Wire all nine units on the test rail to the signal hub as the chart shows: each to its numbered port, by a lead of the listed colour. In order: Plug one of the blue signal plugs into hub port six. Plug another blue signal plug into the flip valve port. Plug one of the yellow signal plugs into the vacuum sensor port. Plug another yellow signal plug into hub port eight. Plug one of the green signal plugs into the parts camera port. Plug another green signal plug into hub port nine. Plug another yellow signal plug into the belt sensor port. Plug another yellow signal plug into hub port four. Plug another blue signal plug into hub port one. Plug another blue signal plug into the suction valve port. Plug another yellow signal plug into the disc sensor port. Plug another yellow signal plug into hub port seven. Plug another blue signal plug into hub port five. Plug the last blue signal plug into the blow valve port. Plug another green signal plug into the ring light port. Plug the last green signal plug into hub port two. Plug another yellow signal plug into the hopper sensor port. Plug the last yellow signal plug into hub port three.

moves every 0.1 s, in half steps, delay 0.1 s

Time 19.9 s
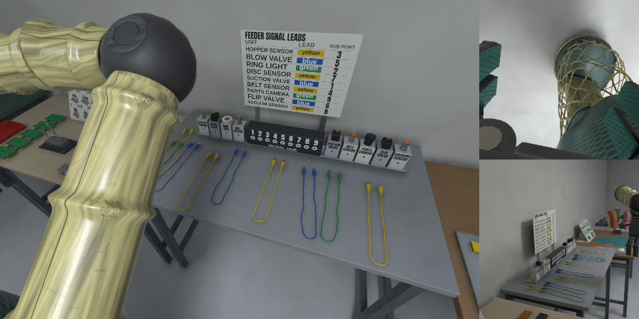C544 R347592341500600499584500446112e467527327

hold
B505500504
B517500514
B532501527
R502504509 B544501537
B551502541
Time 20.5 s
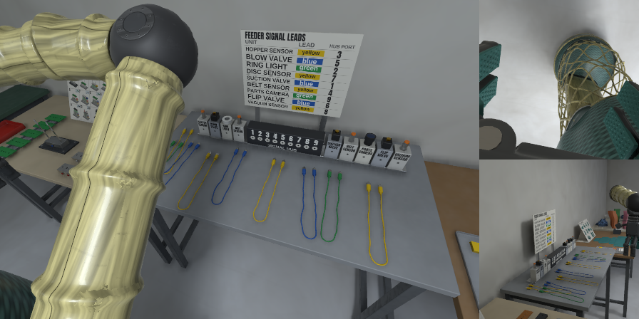C544 R346592347500600500587500451112e466527337

B550502542
B544502536
R498498497 B532501526
B517500512
R501498493
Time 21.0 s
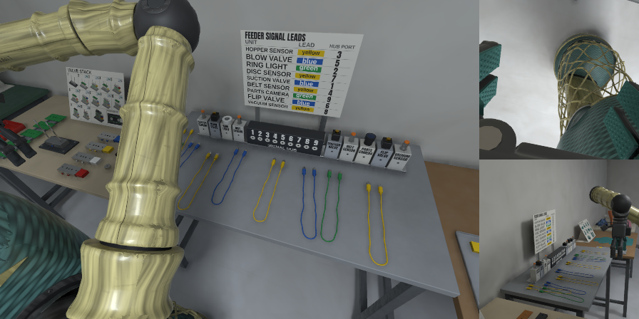C544 R343592363500600499593499462112e463527369

hold
hold
hold
R499500503
hold
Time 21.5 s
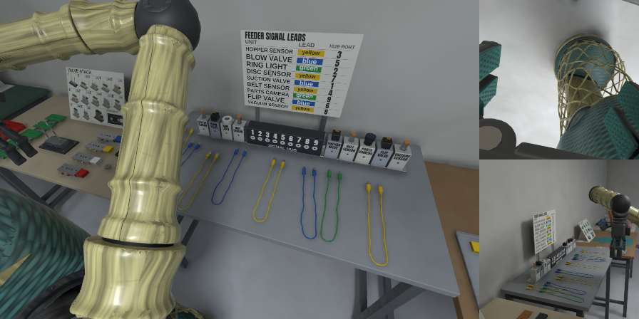C544 R343592363500600499593500463112e463527371

hold
hold
hold
hold
E487495
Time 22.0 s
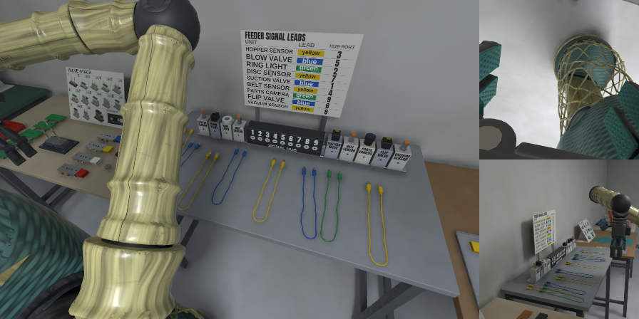C544 R343592362500600500593500463112e463527371

E465488
E445481
E443480
E460486
hold
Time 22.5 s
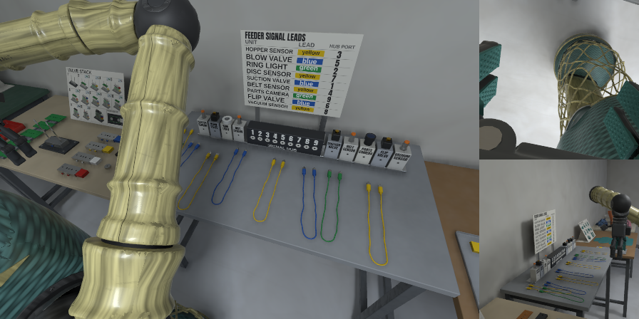C544 R343592362500600500593500463112e463527371

hold
hold
hold
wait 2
R527508506500500500460
R556516512500498500460
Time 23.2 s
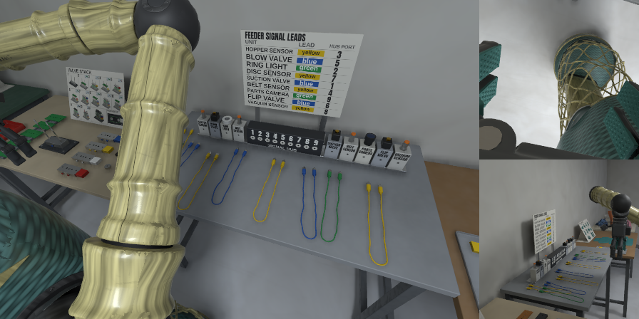C544 R343592362500600500593500463112e463527371

R583522517500498500460
R597526521500498500460
R601528520500498500474
R599528521
R599528521499498499500
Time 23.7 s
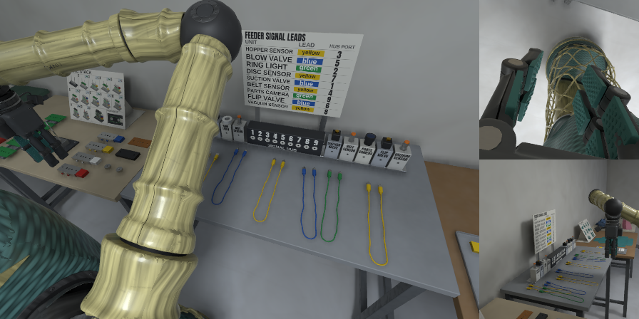C544 R364598367500600500593500464042e485533369

R599528521
R599530521501498499500
R599528521501498499500
R599528521499498499500
R599528521499498499500
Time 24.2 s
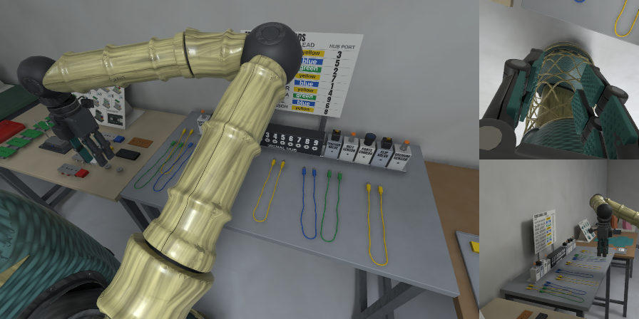C544 R392606372500600500594500466042e512542362

R599528521501498499500
R599528521501498499500e586542450
R599526521
R599528521499498499500
R599528521500496497500
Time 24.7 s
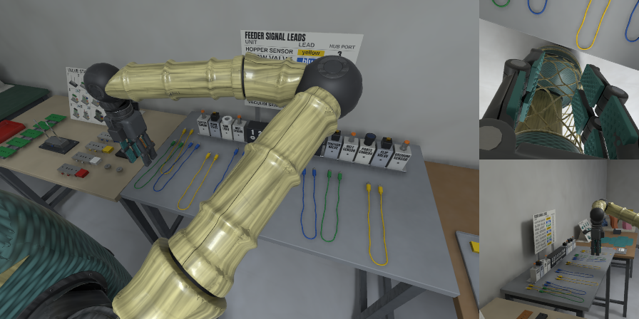C544 R419614378499600500595501468042e536553348

R599528521
R599528521501498499500e563540436
R599528521e560544435
R599528524500498500500
R598528523
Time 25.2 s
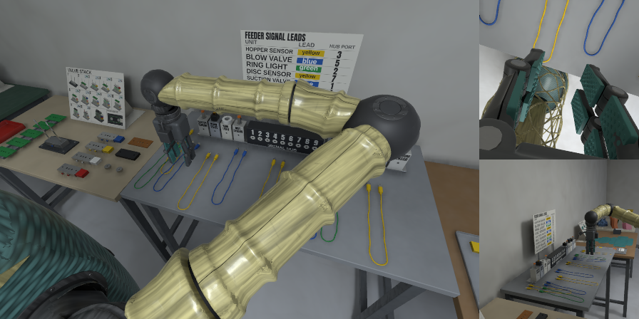C544 R447622384500600500595500470042e555564330

R599528521500498497500
R599528521500498497500
R598528523501498499500
R598528523501498499500e532530442
R599528521501498499500e526530448
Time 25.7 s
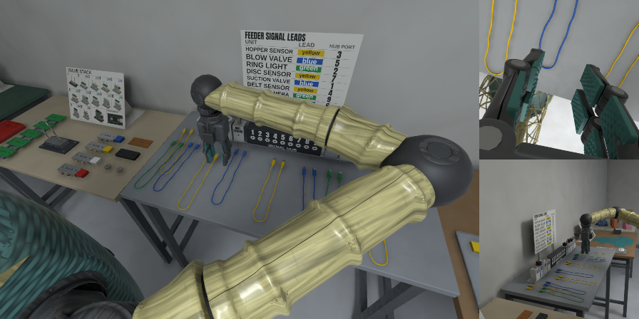C544 R474630390499600500596500472042e567572312

R599528521e523528450
R598526523501498499500
R598528523
R598528523499496499500
R599528521
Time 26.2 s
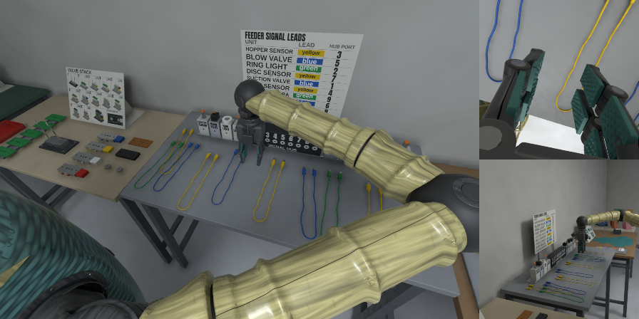C544 R502638396499600500596501474042e573579298

R598528523501498499500
R598528523e509518474
R599528521501498499500e508524476
R598528523
R595526522501498499500
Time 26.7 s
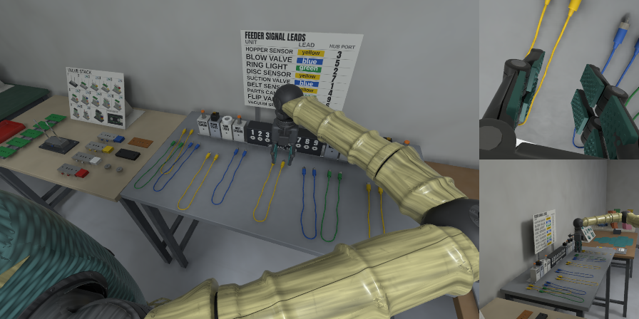C544 R529646401499600500597501476042e576584290

R591526521
R574520517500498497500
R555514513
R526506509
R505500503
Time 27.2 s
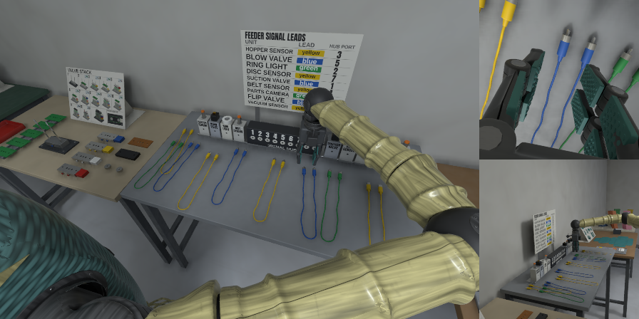C544 R552653406499600499598501478042e576586288

R499498501501500499500
hold
hold
Re499486501
R497498500e497462500
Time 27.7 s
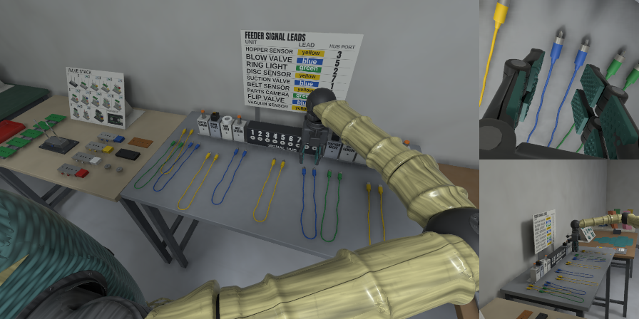C544 R553653406500600500598500478042e576586288

R496496501e494450505
Re493448507
Re491448508
Re490444507
Re488446508
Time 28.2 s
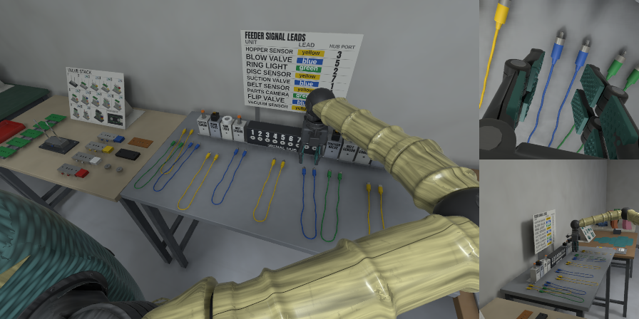C544 R553653406500600500598500478042e575574290

R497498500e487448509
Re484444512
Re482444513
Re481444514
Re478444517
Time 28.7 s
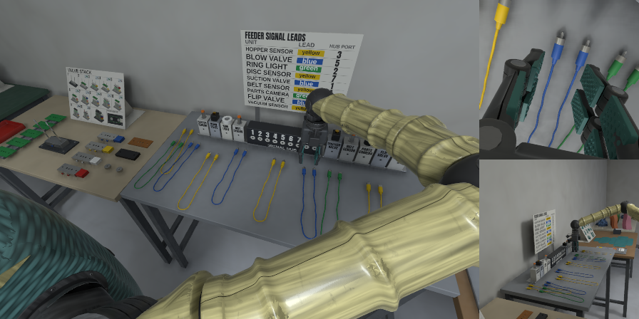C544 R553653406500600500598500478042e571559293

R497498500e473440518
Re472442520
Re469442522
Re466444525
Re465444526
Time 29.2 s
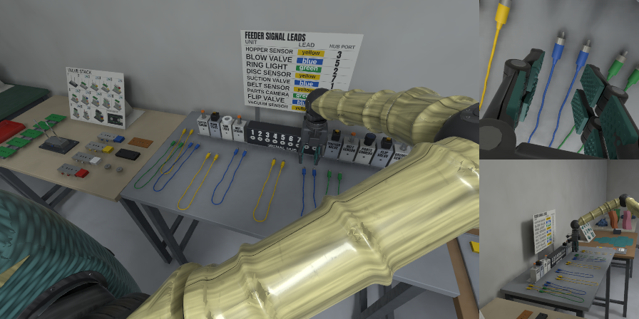C544 R553653406500600500598500478042e564543298

Re462446529
Re460448530
R497500500e457450530
Re454452533
Re453454534
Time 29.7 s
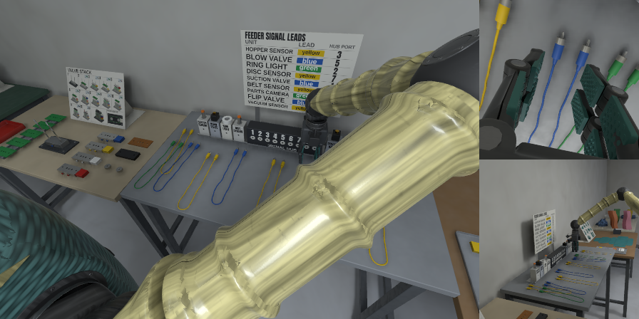C544 R553653406500600500597500478042e553529305

Re453458534
Re451460535
Re453464534
Re468478524
hold
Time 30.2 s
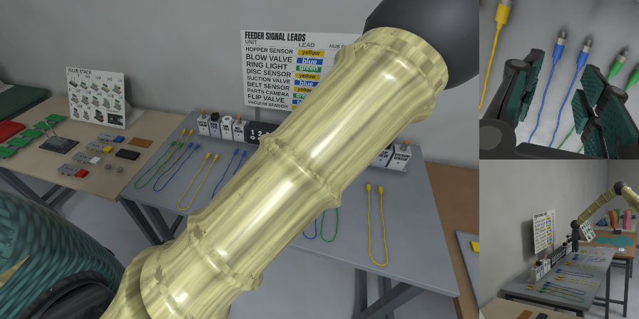C544 R553653406500600500597500478042e541518314

hold
hold
hold
R496530498500498500485e523526501
R495564494e544554498
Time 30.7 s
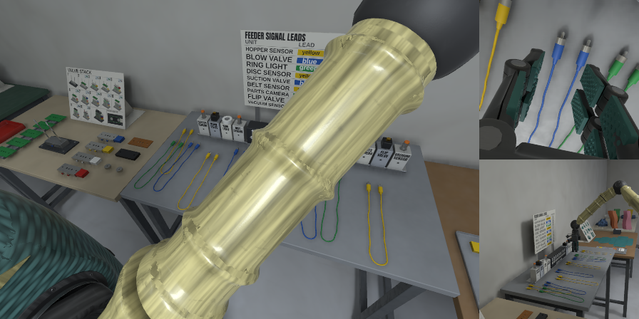C544 R553653406500600500597500478042e539517315

R497582494e552572499
R499580499e551574497
R497560500e543564497
R497540500e532548493
R499518499e519526494
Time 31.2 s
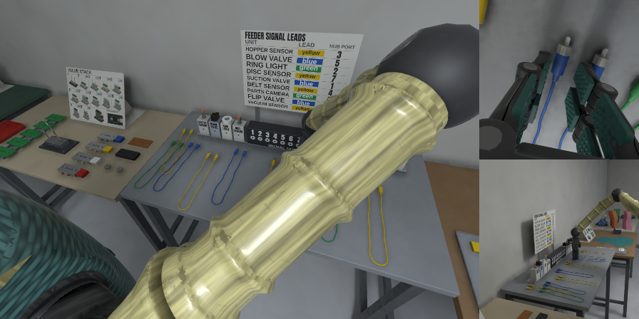C544 R552672406500600500598500479027e551534315

R500506500
hold
R497500500500500500473
hold
hold
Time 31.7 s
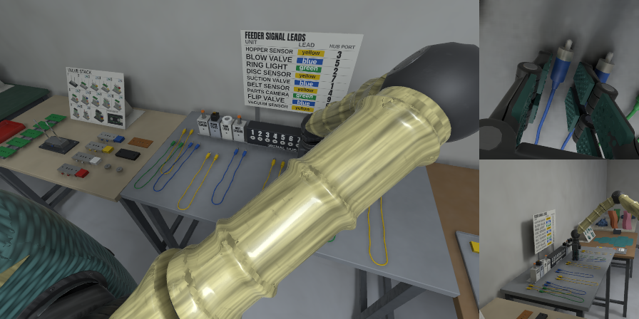C544 R552674405500600500598500479026e553537315

R500498500
R499494501
R494478508500502500500
R486462518500504500500
R472458541500508500500
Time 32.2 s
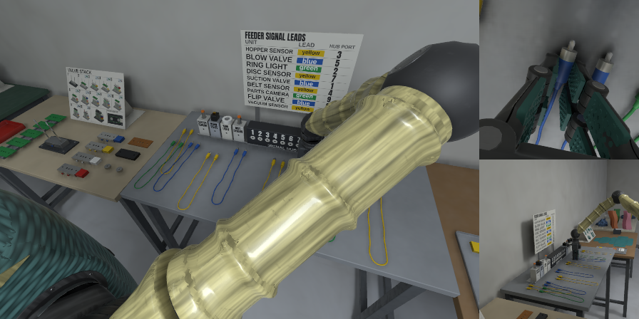C544 R552673406500600500598500478013e553536314

R460462560500512500500e465484545
R454470568499512499500e459488556
R454476568500512500500e462494553
R463488552500510500500
R475496538501506501500
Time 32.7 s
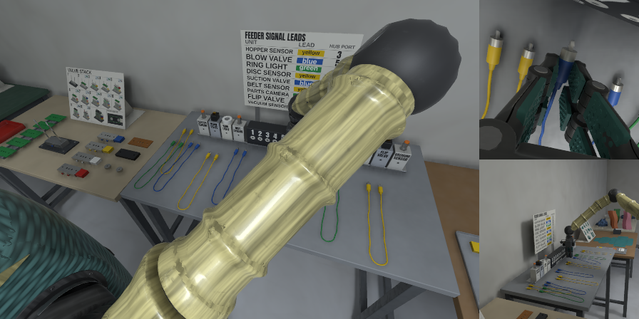C544 R542663421500600499595500469013e545533325

R487500522
hold
hold
R499498499
hold
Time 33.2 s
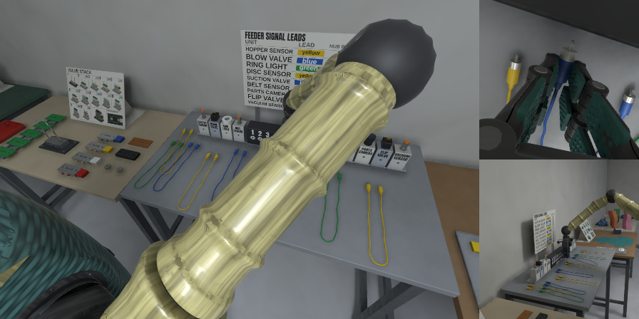C544 R539663426499600500594501466013e543534329

hold
hold
hold
hold
hold
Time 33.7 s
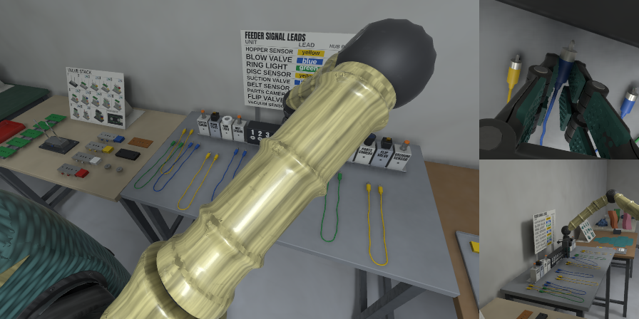C544 R538663426499600500594501466013e543534329

R500500503
R500500508
R499500511
R499498511
R501498510
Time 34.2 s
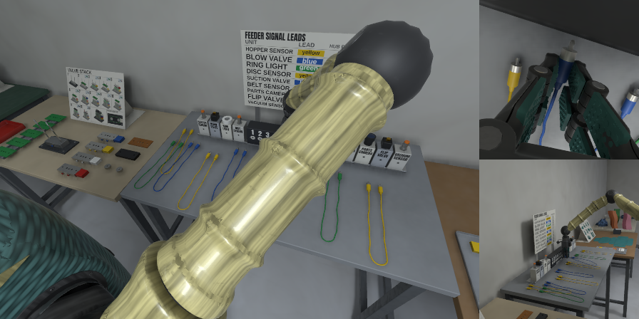C544 R539663428499600500594501466013e542535330

R504498510
R504500510
R502500511
R506498513500502497500
R506498513
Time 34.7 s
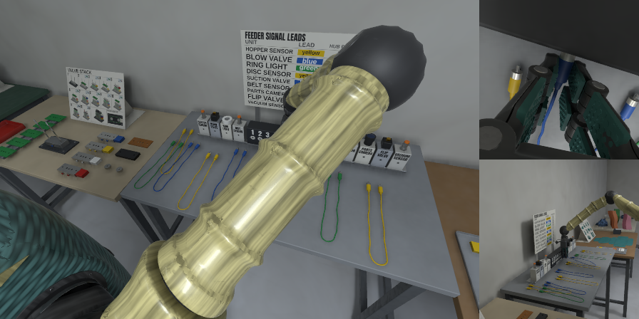C544 R539663430499600500594501467013e542537331

R508500512
R508500512
R505500503
R503500497
Re496492498
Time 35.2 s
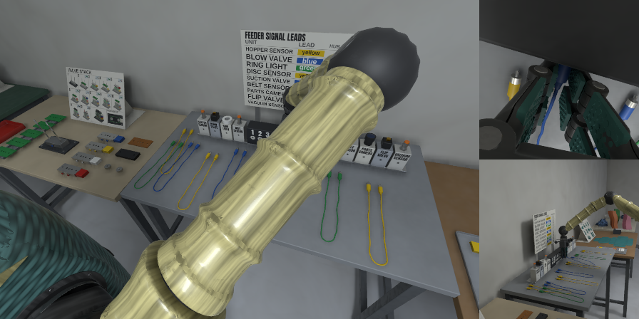C544 R539663432500600499594500466013e542537333

hold
R501498499
hold
hold
hold
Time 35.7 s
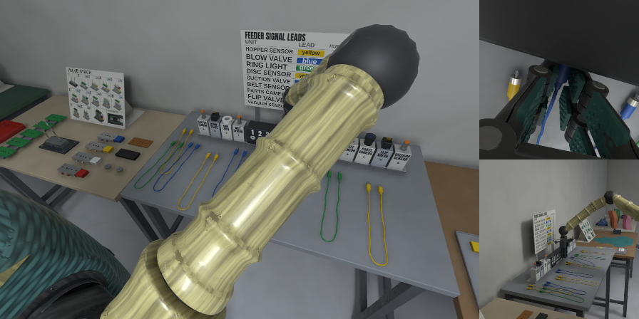C544 R539663432500600500594500466013e541537333

hold
hold
hold
hold
hold
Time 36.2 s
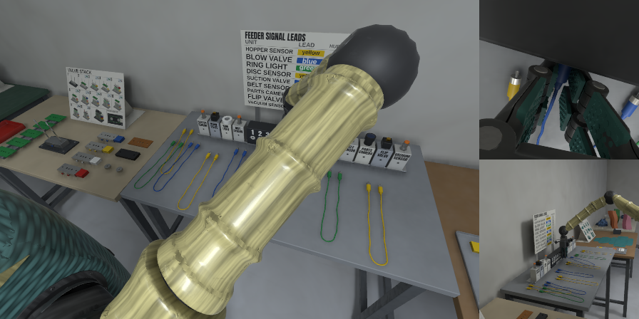C544 R539663432500600500594500466013e541537333

hold
hold
hold
hold
R500498500500500500500
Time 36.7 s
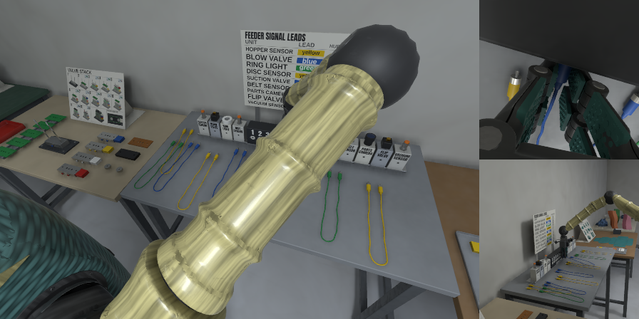C544 R539663432500600500594500466013e541537333

hold
hold
hold
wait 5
R499498501500500500515
R499498501500500500509
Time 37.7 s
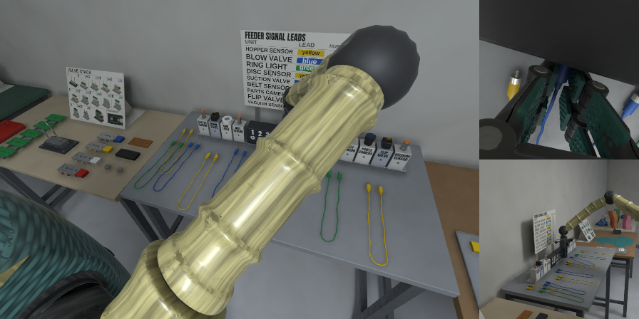C544 R539663432500600500594500466014e541537333

R499500499
hold
R499490496
R499468490501502499500
R507452478501504499520
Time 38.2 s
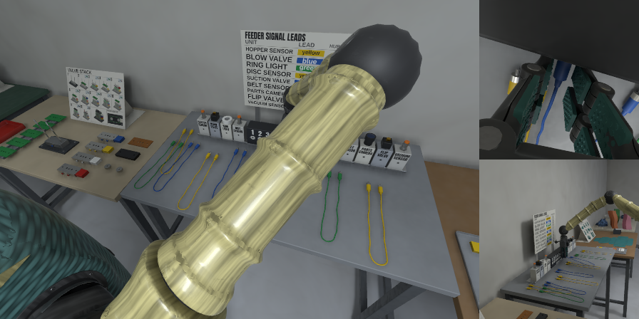C544 R540662431500600500594500466023e541536332

R530454462500506500500e515470454
R554468452500508500500e523478447
R569484449499508501500e530492446
R574494450499510501500e533502449
R572498452500510500500e531504454
